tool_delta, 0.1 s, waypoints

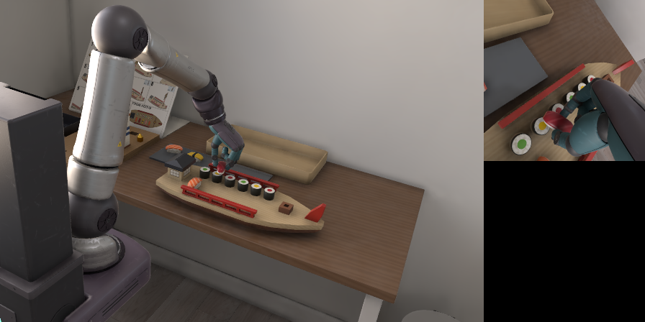R 7 611 1159, -20 98 2, 98 21 -6, 9, tips 15 31 125, 15 65 126, 7 44 69, -10 41 61, -21 40 55. Base. Camera 721, 5 46 89, 100 -10 0

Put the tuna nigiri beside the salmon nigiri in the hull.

R470488507500505526491t500505499i500496499m500500500r500500500l500500500 B500500500
